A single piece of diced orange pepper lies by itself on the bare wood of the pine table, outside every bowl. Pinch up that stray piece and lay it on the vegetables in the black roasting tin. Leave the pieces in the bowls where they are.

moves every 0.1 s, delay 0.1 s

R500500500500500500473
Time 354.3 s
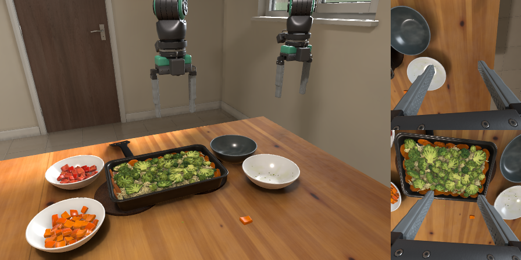C524 R486564416500600500593500537080e495460459 L572564455500600500593500537080e584460497

R503500496497500499500 L500499494497502501500
R507500491493501498500 L501496484492506502500
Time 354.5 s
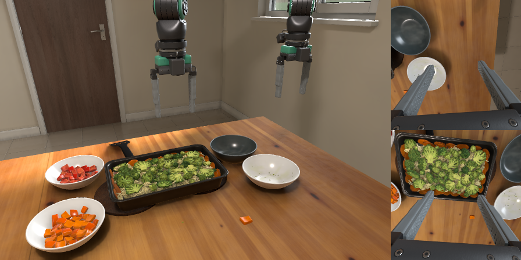C524 R486564416500600500593500537079e495460459 L572564455500600500593500537080e584460497

R512499486489502496500 L502492475487510503500
R515497484486502495500 L503488471484512503500
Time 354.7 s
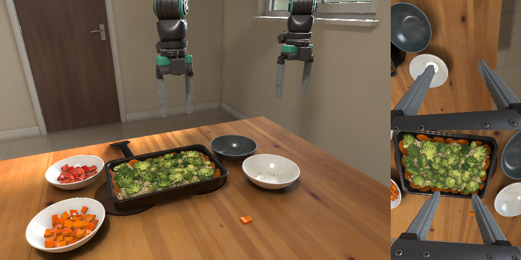C524 R487564415501600495593500537053e495461461 L572564452499600494594503533080e585461498

R516493483485502495500 L504483471482512502500
R517490484484502495500 L505479473481512501500
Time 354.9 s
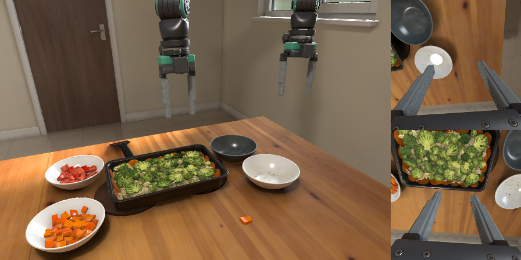C524 R490564412505599487594500535053e496464465 L572561447496599485596508525080e587464502

R517486485484502494500 L507474475481512500500
R517482487484501494500 L508470477481512499500
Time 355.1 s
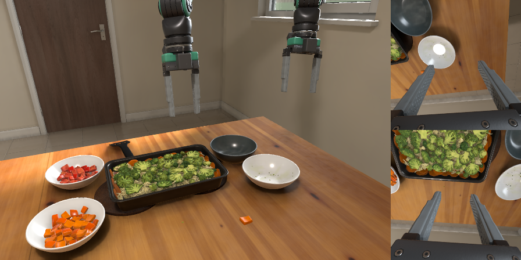C524 R493562409507597477594501534053e498467471 L573557442494596474598511517080e589467508

R517478489484501494500 L509466480481512498500
R517474491484501494500 L510463483480511497500
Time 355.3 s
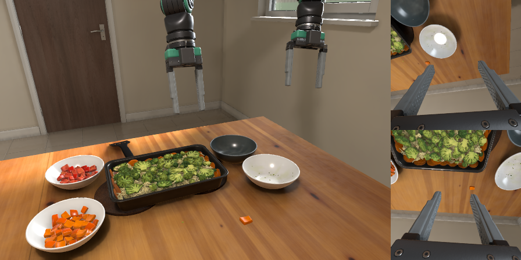C524 R496558407511594468594501533053e499470477 L575552438492593464599511508080e591469513

R517471493484501494500 L511459487480511496500
R517467495484500494500 L511455490480510495500
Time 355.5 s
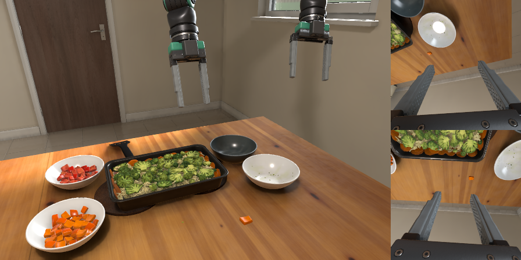C524 R499554405514590459595500532053e500472483 L577545435491588453599510500080e593471519

R516467497485500495500 L512454493482509494500
R514469499487500495500 L511456495483508494500
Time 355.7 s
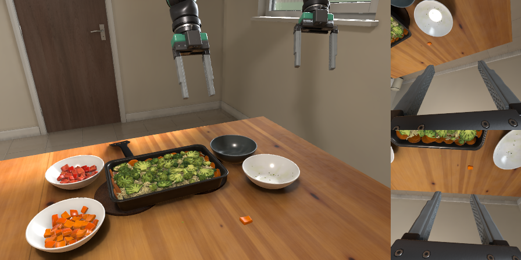C524 R502548404517585451595500532053e502473489 L579537433491582444600506493080e594473525

R510477499491500497500 L508467497488506496500
R506487500495500498500 L504482498493503498500
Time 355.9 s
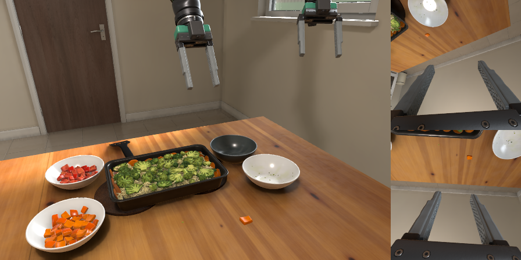C524 R504542404519581444595500532053e503474495 L581529433491577437599502487080e595474530

L501494499
hold
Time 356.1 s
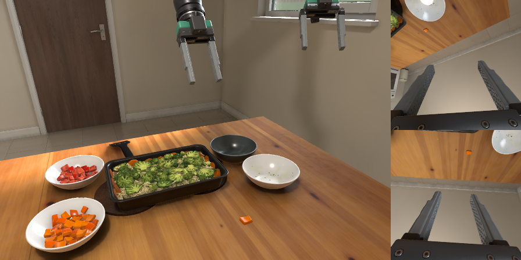C524 R505540404520579442595500532053e503474497 L582526432490575434599500486080e596474533

hold
hold
B505502500
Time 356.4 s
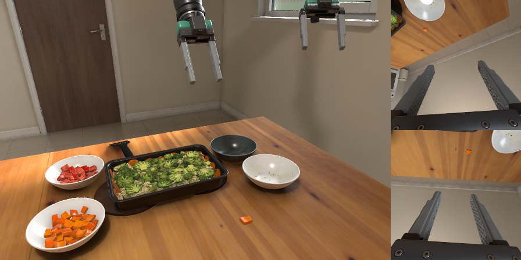C524 R505540404520579442595500532053e503474497 L582526433490574434599500486080e596474533

B516507500
B532513500
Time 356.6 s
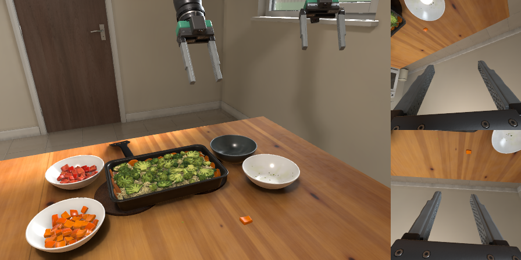C524 R505540404520579442595500532053e504474497 L582527433490574434599500486080e596474533

B545518500
B552521500
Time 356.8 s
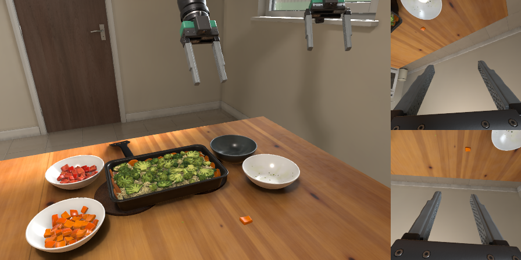C524 R509540400520579442595500532053e508474493 L586527429491574434599500486080e600474529

B550521500
B542517500
